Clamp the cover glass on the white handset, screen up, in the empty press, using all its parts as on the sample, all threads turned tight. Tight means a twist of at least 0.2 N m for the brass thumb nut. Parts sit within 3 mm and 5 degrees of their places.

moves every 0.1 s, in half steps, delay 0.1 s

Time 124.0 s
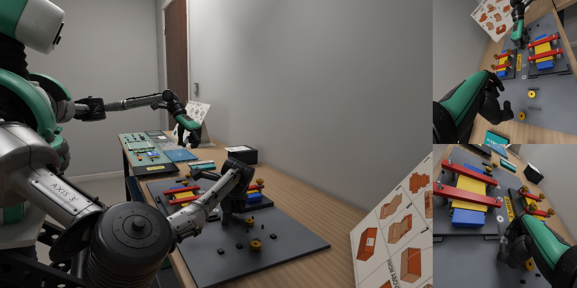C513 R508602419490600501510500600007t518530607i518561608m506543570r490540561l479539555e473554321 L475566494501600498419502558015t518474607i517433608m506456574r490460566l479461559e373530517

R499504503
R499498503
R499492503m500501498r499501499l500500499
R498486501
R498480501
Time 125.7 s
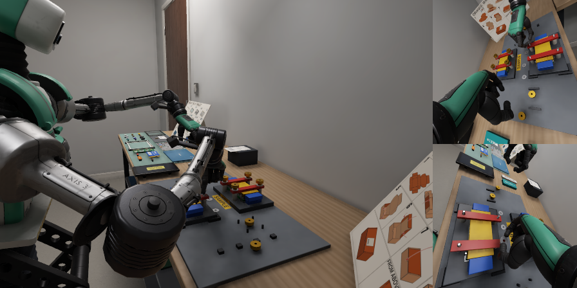C513 R492584433490599502510499600007t518530607i518561608m506544566r490541559l478540554e476550327 L475566494501600498419502558015t518474607i517433608m506456574r490460566l479461559e373530517

R502502499
R500506500
R500510500
R500510500
R500510500
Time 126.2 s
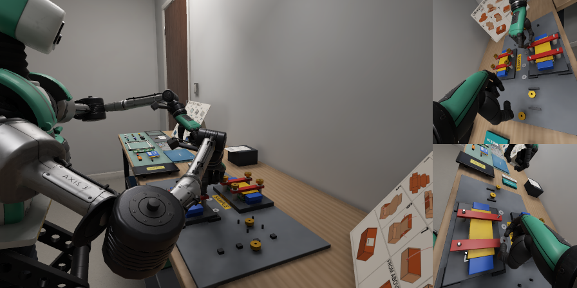C513 R492586433490599502510499599007t518530607i518561608m506544566r490541559l478540554e476551327 L475566494501600498419502558015t518474607i517433608m506456574r490460566l479461559e373530517

R500512500
R500512500t500501499i500498499
R500508500t500501500i500499500
R500504500t500499500i500501500
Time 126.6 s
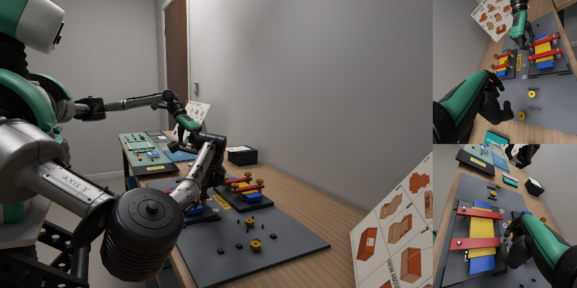C513 R492588433490599502510499599008t518530607i518561608m506544566r490541559l478540554e475552327 L475566494501600498419502558015t518474607i517433608m506456574r490460566l479461559e373530517

Rt500498500i500502500
Rt500497501i500503500
Rt500496501i500504500
Rt500496501
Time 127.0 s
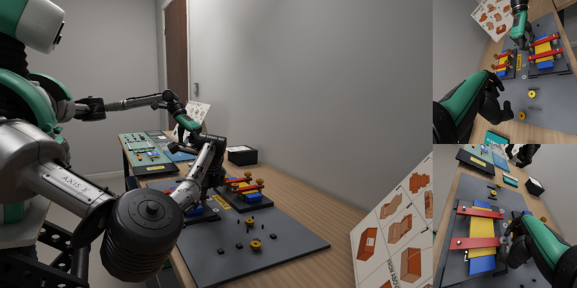C513 R492588433490599502510499599012t518527608i518564608m506544566r490541559l478540554e475552327 L475566494501600498419502558015t518474607i517433608m506456574r490460566l479461559e373530517

Rt500496500
R499500503t499500499i499502500m500500502r500500502l500500502
R501500509t499502499m500499505r500500503
R499500510m500500506r500500504
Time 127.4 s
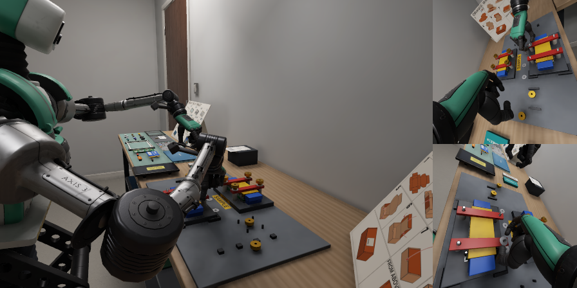C513 R492588433490599502510499599015t517525607i518567608m506544568r490541561l478540555e476552328 L475566494501600498419502558015t518474607i517433608m506456574r490460566l479461559e373530517

R499500505t500502499i500500499m500500505l500500502
R500500496m500500502r500500502
R497500483t501503499r500500502
R498500480t501502499l501500501
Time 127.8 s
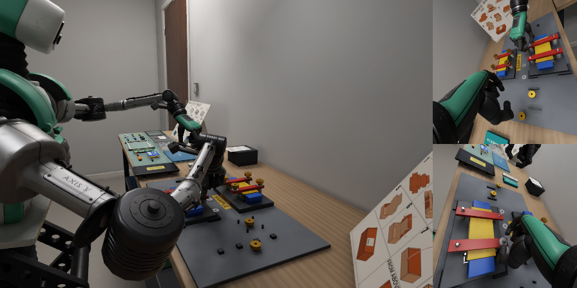C513 R492588433490599501510499600013t517527606i517567608m506544573r490541564l478540557e475552327 L475566494501600498419502558015t518474607i517433608m506456574r490460566l479461559e373530517

Rt500501500m500500501l501500501
R500498500t500499500r500500501
R501496509l500500501
R505484501499508498500m500500501 L506510490500502500500
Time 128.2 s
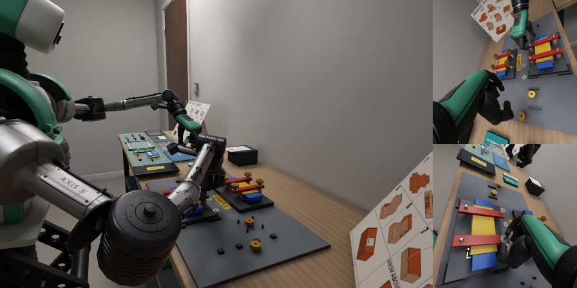C513 R492588432490599502510499599013t517527606i518567607m506544574r490541565l478540558e475552326 L475566494501600498419502558015t518474607i517433608m506456574r490460566l479461559e373530517

R517464481499518498500 L515528470498506501500
R531454454499534498500l501499501 L525544451496508505500
R546458432496550498500 L530554441496510505500
R555466419495562496500 L534560436496512505500e549524485
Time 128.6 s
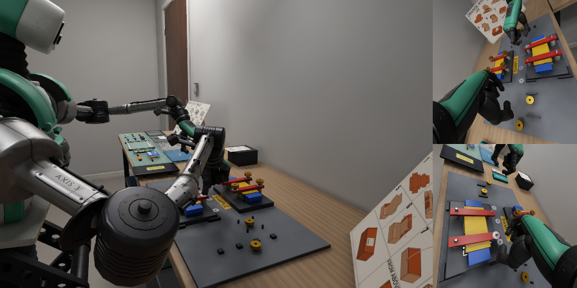C513 R498580424492600502533500594013t517527606i518567608m506544574r490541566l479539559e475548319 L479574485499600495422502562015t518474607i517433608m506456574r490460566l479461559e380534515

R556466418495564496500 L534560436496512505500e553524483
R556468418495564496500e489468449 L534562439494512506500e552528479
R556468418495564496500 L531568442493512504500e550534475
R556468418495564496500 L524568454495510503500e539530475
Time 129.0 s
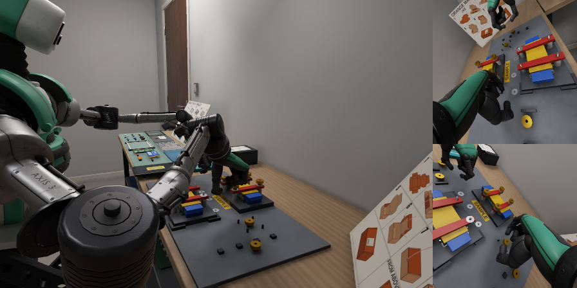C513 R512572404497600502576501565013t517527606i518567608m506544574r490541566l479539559e472542307 L487590470494599491429502570015t518474607i517433608m506456574r490460566l479461559e391539510

R556470418495564496500 L513566471
R553470425495560496500 L507546489499502498500
R545474434495554496500 L501524497
R533482453495538496500
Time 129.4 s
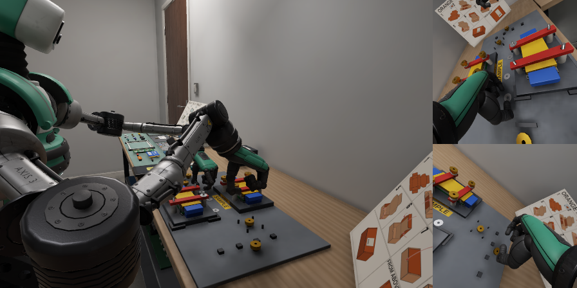C513 R522567390500600500595500532013t517527606i518567608m506544574r490541566l479539559e470538303 L488598467493599490430502571015t518474607i517433608m506456574r490460566l479461559e395544507

R516492477 L500498500500500500500
R504498495498504501500 L500498500
hold
R498500501500500500500
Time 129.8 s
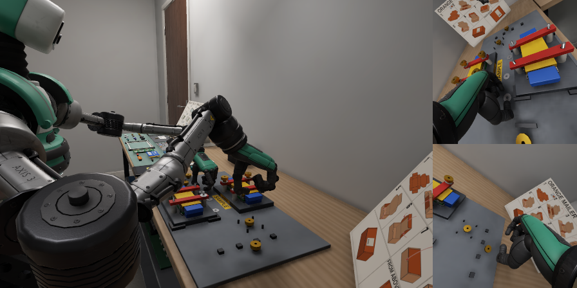C513 R524566387501600499597500524013t517527606i518567608m506544574r490541566l479539559e470537303 L488598467493599490430502571015t518474607i517433608m506456574r490460566l479461559e395544507

hold
hold
L500508500
L500514500
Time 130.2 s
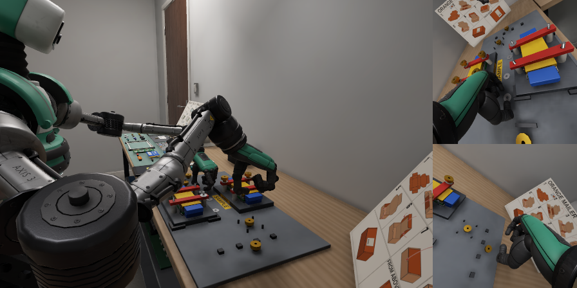C513 R524566387501600499597499524013t517527606i518567608m506544574r490541566l479539559e470537303 L488598468493599490430502571015t518474607i517433608m506456574r490460566l479461559e395544507

L500516500
L500512500
R500498500 L500508500
hold
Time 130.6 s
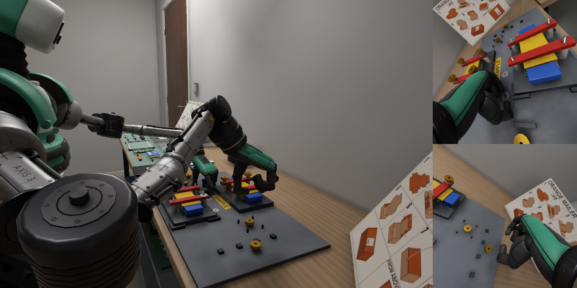C513 R524566387501600499597499524013t517527606i518567608m506544574r490541566l479539559e470537303 L488601468493599490430502571015t518474607i517433608m506456574r490460566l479461559e395545507

Lt499499500
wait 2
L500502500
Lt500497500i500503500
Lt500495500i501505500
Li501505500
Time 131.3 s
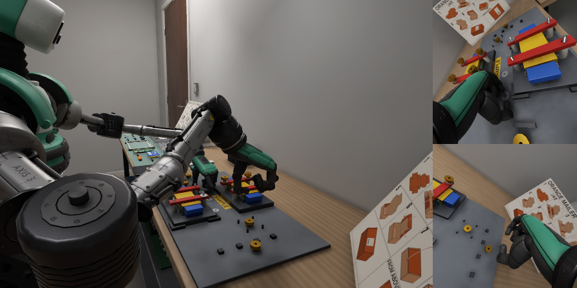C513 R524566387501600499597499524013t517527606i518567608m506544574r490541566l479539559e470537303 L488601468493599491430502571010t517472607i518436608m506456574r490460566l479461559e395545507

L501504497501500502500i501505500
Li500505500
L501502497500500500500t500497500i500505500
L500502500t500501499i500501499
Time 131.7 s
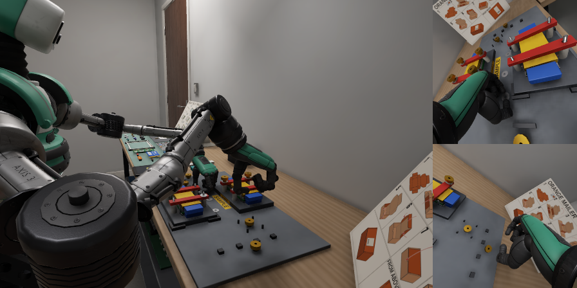C513 R524566387501600499597499524013t517527606i518567608m506544574r490541566l479539559e470537303 L488601467493599491430501571008t517471607i518440609m506456574r490460566l479461559e395545507

Lt501498498i501503498m500500498r500499498l500500499
Lm500500497r500500497l500500497
Lt500496499m500500497r500500497
Lt500497499i500504499m500500497r500500497
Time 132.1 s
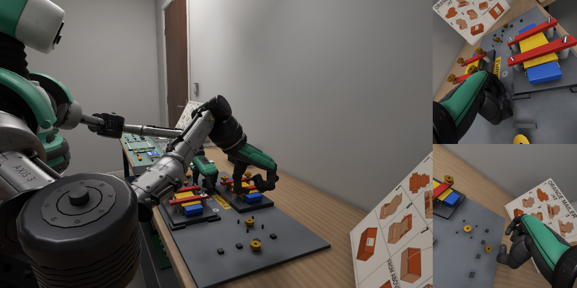C513 R524566387501600499597499524013t517527606i518567608m506544574r490541566l479539559e470537303 L488601468493599491430502571008t518470606i518439608m506456572r490460563l479461557e395545507

Lm500500497r500500497l501499498
hold
Li501505498m500500497r500499498l500499498
L500498500
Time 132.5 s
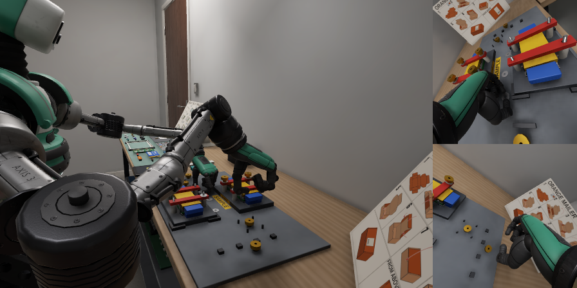C513 R524566387501600499597499524013t517527606i518567608m506544574r490541566l479539559e470537303 L488601468493599491430502571007t518470607i518439609m507456568r490460560l479460555e395545507

L500492500
L500484500
L500478500
L499466498
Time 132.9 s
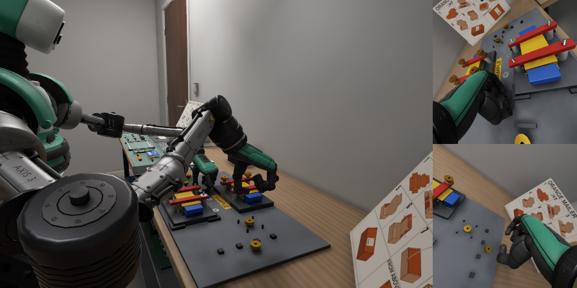C513 R524566387501600499597499524013t517527606i518567608m506544574r490541566l479539559e470537303 L488598467493599491430501571007t518470607i518439609m507456567r490459560l478460554e395544507

L499454494500498500500
L495442475500492500500
L490438455500486500500
L486444436500482500500e493476511
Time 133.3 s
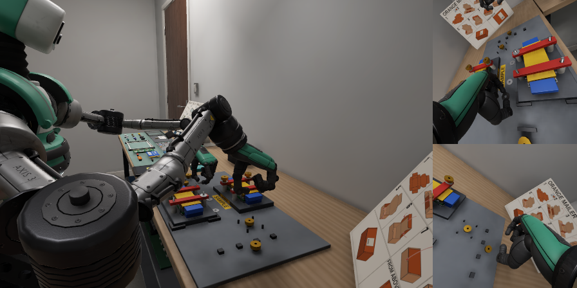C513 R524566387501600499597500524013t517527606i518567608m506544574r490541566l479539559e470537303 L487587463494599491426502567007t518470607i518439609m507456567r490459560l478460554e394541509

L482460429500480500500e498480508
L485484439499484498500
L491504457497490499500
L496510477
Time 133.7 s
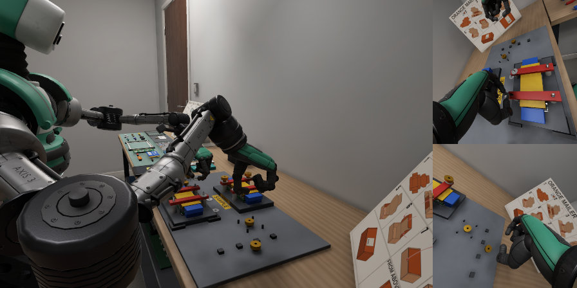C513 R524566387501600499597499524013t517527606i518567608m506544574r490541566l479539559e470538303 L484583450495599489419502559007t518470607i518439609m507456567r490459560l478460554e393539510

hold
L500500500500500500500
hold
L500500500
L500504500502500499500
L500508500
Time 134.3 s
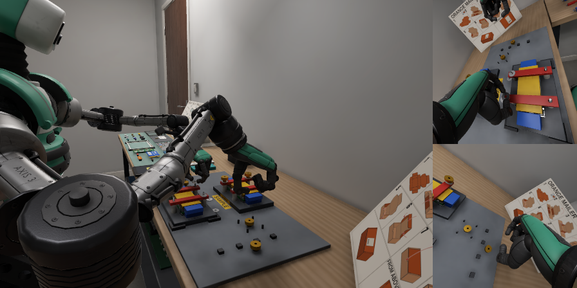C513 R524566387501600499597499524013t517527606i518567608m506544574r490541566l479539559e470538303 L484584449495599489419502558007t518470607i518439609m507456567r490459560l478460554e394539510

L500510500501500497500
L500510500
L500510500
L498510501t499499499i500504498
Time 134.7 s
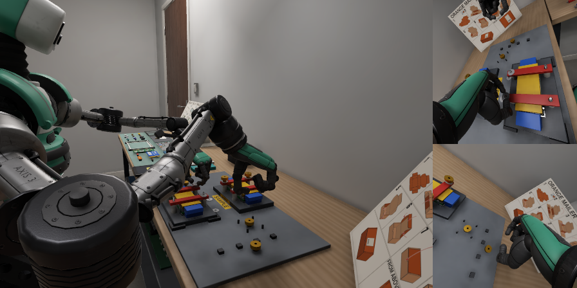C513 R524566387501600499597499524013t517527606i518567608m506544574r490541566l479539559e470538303 L484586449496599490419503558007t518470607i518439609m507456567r490459560l478460554e393540510

L497510499t500500499i500501499
L499508498t500501500i500499500
Lt500501500i500498500
Lt500502500i500497500
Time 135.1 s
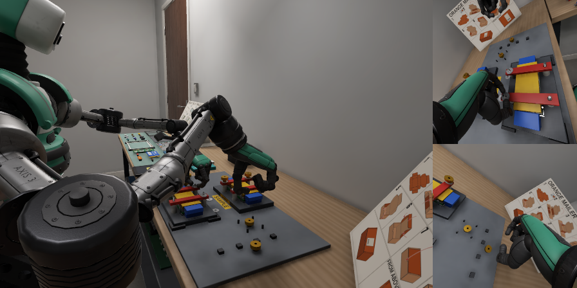C513 R524566387501600499597499524013t517527606i518567608m506544574r490541566l479539559e470538303 L484588449496599490419503558008t518470607i518438608m507456567r490459560l478460554e393541509

Lt500503500i500495500m500500502r500500502l500500501
Lm500500503l500500502
Lt500501500m500500505r500501503
L505498497m500500505r500501503l500500502
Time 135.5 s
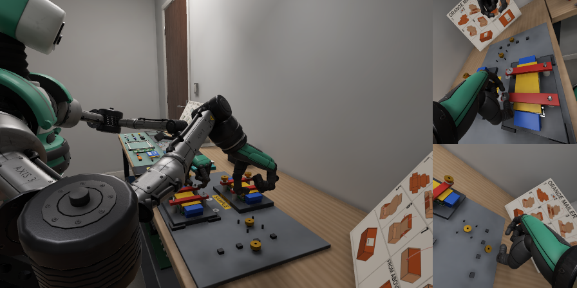C513 R524566387501600499597499524013t517527606i518567608m506544574r490541566l479539559e470538303 L484588449496599490419503558013t518473607i518433608m507456570r490459562l478460556e393541509

L509498495r500501503
L507498496m500500502l500500502
L502500499r500500502
L491500505
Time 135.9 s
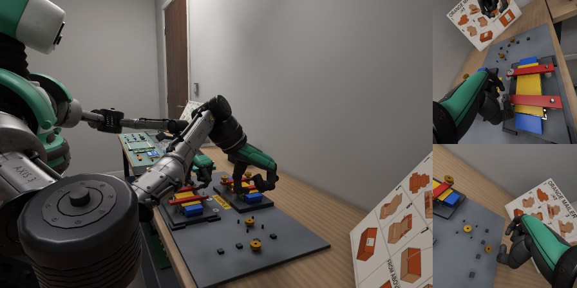C513 R524566387501600499597499524013t517527606i518567608m506544574r490541566l479539559e470538303 L485587448496599490419503558014t518474607i518433608m506456574r490460565l478460558e394541509

L481500511i499500499l501501502
L484500509
Ll501501501
L505496497
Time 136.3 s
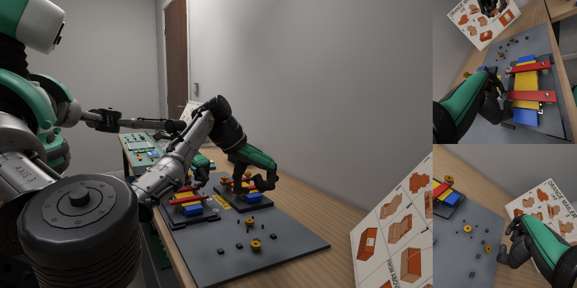C513 R524566387501600499597499524013t517527606i518567608m506544574r490541566l479539559e470538303 L483588450496599490419503558013t518473607i517433608m507456574r490460566l479461560e392540510

R500500500 L510490494t500501500
L514470496501504502500m500500501
L518454503501514502500
L527470507500538500500
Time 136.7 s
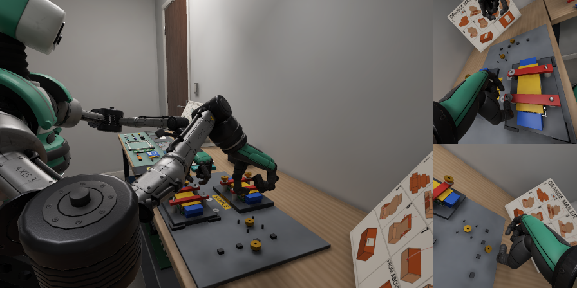C513 R524566387501600499597499524013t517527606i518567608m506544574r490541566l479539559e470538303 L486582450495599490421502562014t518474607i517433608m507456574r490460566l479461560e395539509

L534502510500558500500
L533524509498570501500
L530530508500572500500
L526534505500572500500
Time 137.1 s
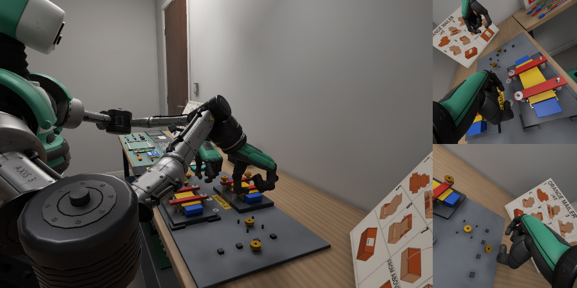C513 R524566387501600499597500524013t517527606i518567608m506544574r490541566l479539559e470538303 L492585452491599493457503590014t518474607i517433608m507456574r490460566l479461560e409541500

L521540504500568500500e574496436
L513552502500546500500e551500449
L507558505502524499500
L502540503
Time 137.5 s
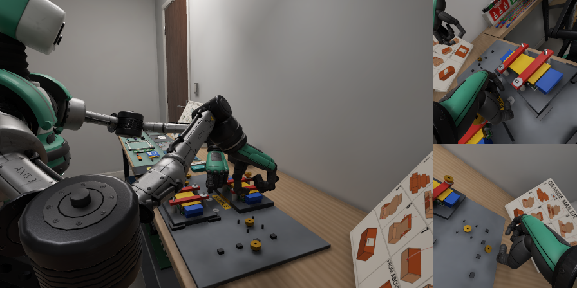C513 R524566387501600499597499524013t517527606i518567608m506544574r490541566l479539559e470538303 L495596452489599496491503600014t518474607i517433608m507456574r490460566l479461560e420542489

hold
hold
hold
L500508500
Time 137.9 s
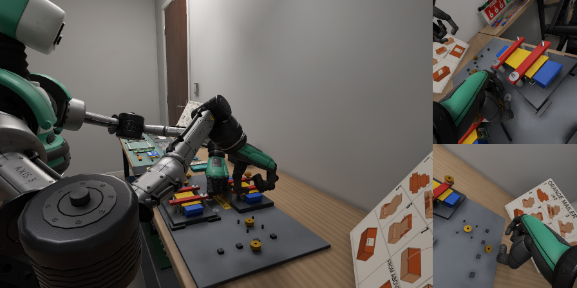C513 R524566387501600499597499524013t517527606i518567608m506544574r490541566l479539559e470538303 L495598452490599497492502600014t518474607i517433608m507456574r490460566l479461560e420543489

L500516500502498499500
L500518500
L500514500
L500508500
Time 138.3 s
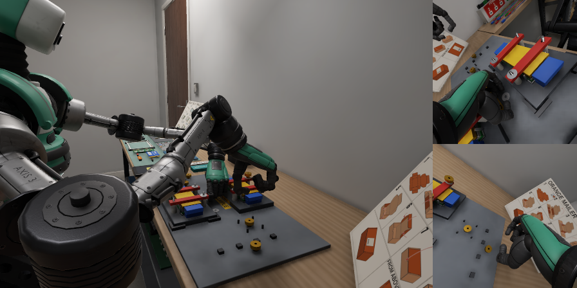C513 R524566387501600499597499524013t517527606i518567608m506544574r490541566l479539559e470538303 L495601452490599498491501600014t518474607i517433608m507456574r490460566l479461560e420544488

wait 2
L500502500
L500504500t500497500i501503500
Lt500495500i501505500
hold
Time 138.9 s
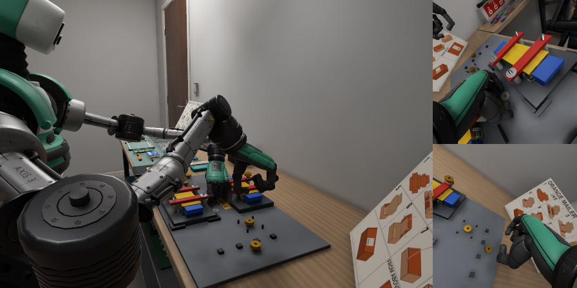C513 R524566387501600499597499524013t517527606i518567608m506544574r490541566l479539559e470538303 L495601453490599498491501600012t518473606i518435608m507456574r490460566l479461560e420544488

Li500505500
Li500505500
Lt500497500i500505500
Lt500500499i500501499
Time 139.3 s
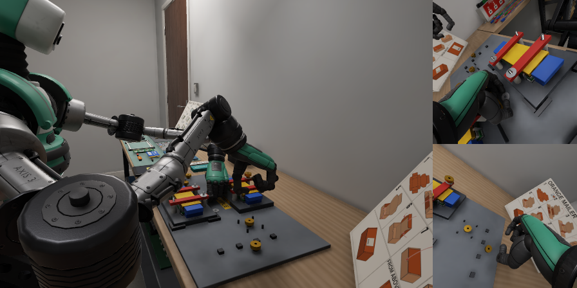C513 R524566387501600499597499524013t517527606i518567608m506544574r490541566l479539559e470538303 L495601453490600498491501600008t518471607i518440608m507456574r490460566l479461560e420544488

Lt500498498i501502498m500500497r500499498l500500498
Lr500500497
Lt500497499i501504499m500500497r500500497l500500497
Li500504499m500500497r500500497
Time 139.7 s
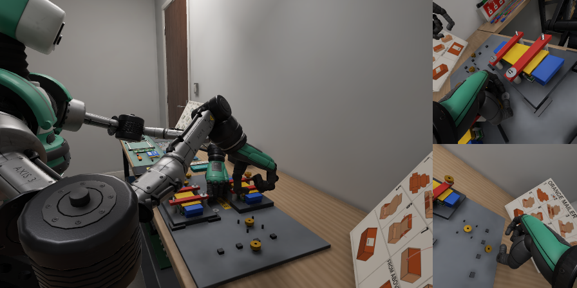C513 R524566387501600499597499524013t517527606i518567608m506544574r490541566l479539559e470538303 L495601453490599498491501600008t518471606i519439608m507456572r490460563l479460558e420544488

hold
Lm500500497r500499498l500500498
hold
L499498498m500500497r500499498l500499498
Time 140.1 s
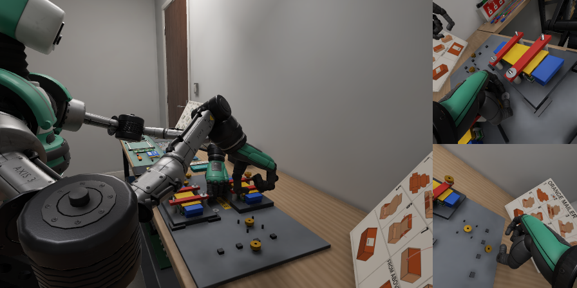C513 R524566387501600499597499524013t517527606i518567608m506544574r490541566l479539559e470538303 L495601453490600498491501600007t518470607i518439608m507456568r490459561l479460555e420544488

L499492498
L500484500
L500476500t500499499i501504498m500500501
L497460499
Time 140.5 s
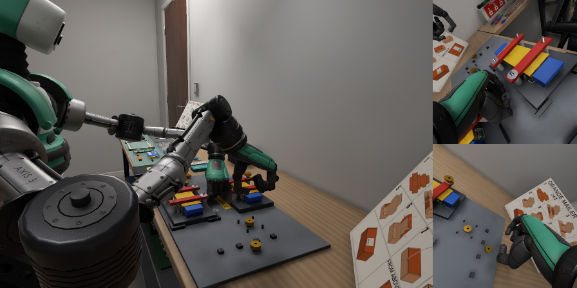C513 R524566387501600499597500524013t517527606i518567608m506544574r490541566l479539559e470538303 L495598452490599498491501600007t518470607i518439608m507456566r490459559l479459554e420543489

L494442497500498500500r500500501l500500501
L483432494500488500500t499499499
L468434489500476500500e458482550
L455450487500464500500
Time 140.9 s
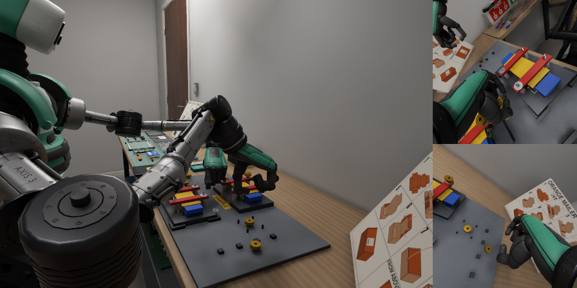C513 R524566387501600499597500524013t517527606i518567608m506544574r490541566l479539559e470538303 L492586451491600497482501598007t518470607i518439608m507456567r490459560l478459555e415540496

L448466482500458500500
L443482478498456501500
L442490476498454501500
L440496477498454501500
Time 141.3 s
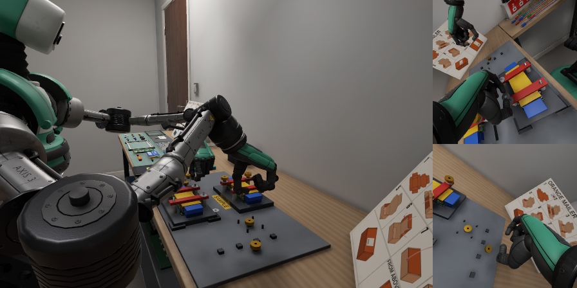C513 R524566387501600499597500524013t517527606i518567608m506544574r490541566l479539559e470538303 L479580446492599494449501586007t518470607i518439608m507456567r490459560l478459555e400539507

L439498475498456501500
L439500475498456501500t500498498r499499499l501500499
L442502476498456501500m500500499e441484523
L448512479498464501500
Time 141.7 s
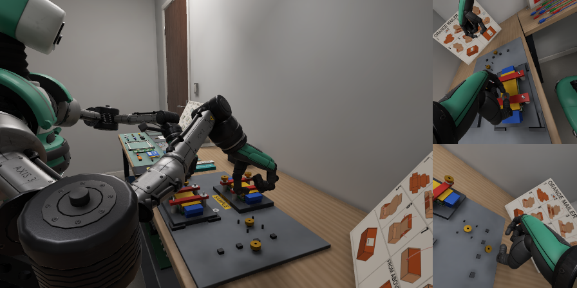C513 R524566387501600499597500524013t517527606i518567608m506544574r490541566l479539559e470537303 L468580442494599491427502568007t518470607i518439608m507456567r490458560l479459554e386537513

L460520484498474501500t500498499
L479518492498484501500
L494508497
hold
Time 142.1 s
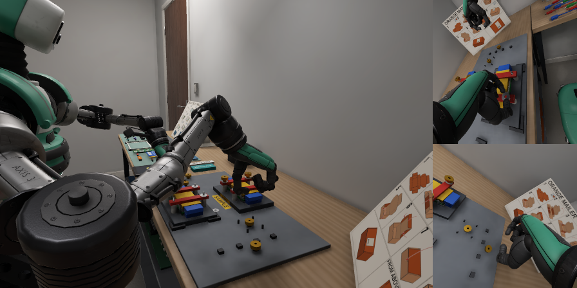C513 R524566387501600499597500524013t517527606i518567608m506544574r490541566l479539559e470537303 L463583440495599489419502558007t518470607i518439608m507456567r490458560l479459554e381537514

Lt500499498m500500501
hold
L500502500503500501500r500500501l500500501
L500506500
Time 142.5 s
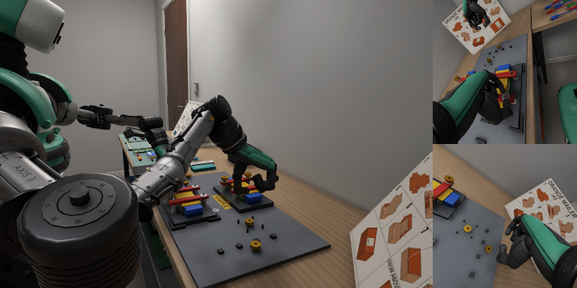C513 R524566387501600499597499524013t517527606i518567608m506544574r490541566l479539559e470537303 L463584439495599490419502558007t518470606i518439608m507456567r490458560l479459554e381538514

L500510500
L500510500
L500510500
L500510500t499499500i500503499
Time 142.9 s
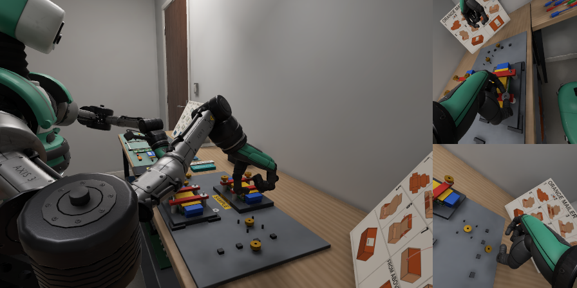C513 R524566387501600499597499524013t517527606i518567608m506544574r490541566l479539559e470537303 L463586439495599490419501558007t518470606i518439608m507456567r490458560l478459555e382538513

L500510500t500499500i500501500
L500506500t500501500i500499500
L500504500t500502500i500498500
Lt500503501i500497500
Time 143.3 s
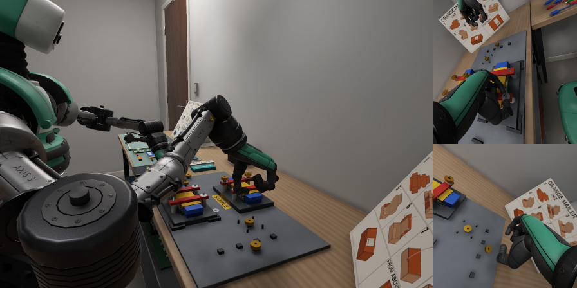C513 R524566387501600499597499524013t517527606i518567608m506544574r490541566l479539559e470537303 L463587439495599490419501558009t518471607i518438608m507456567r490458561l478459555e381539513

Lt499503500i499495500m500500503r500500502l500500502
Lt500501500
Lt500500499i499496500
L505500497r500501501l501501501
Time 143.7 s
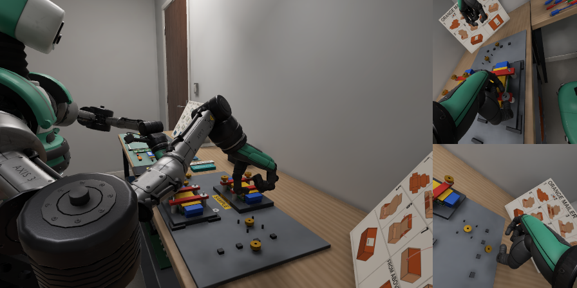C513 R524566387501600499597499524013t517527606i518567608m506544574r490541566l479539559e470537303 L463588439495599490419501558013t518473607i517433608m507456570r490458562l478459557e381539513

L508500493i500500499m500500502r500501501l500501501
L506500494m500500503r500501503l501501502
Li500501500r500500502
L493500504
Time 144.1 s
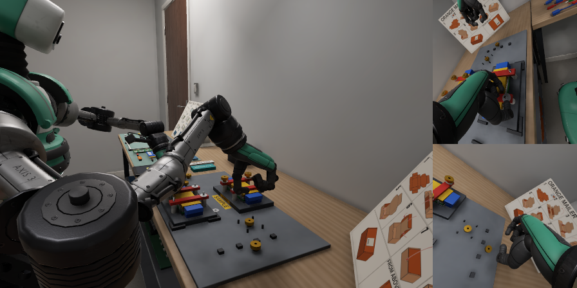C513 R523566387501600499597499524013t517527606i518567608m506544574r490541566l479539559e470537303 L464588439495599490419501558014t518474607i517433607m507456573r490459565l479461559e383539513

L483500510
L484500509
L493498504
L503498498
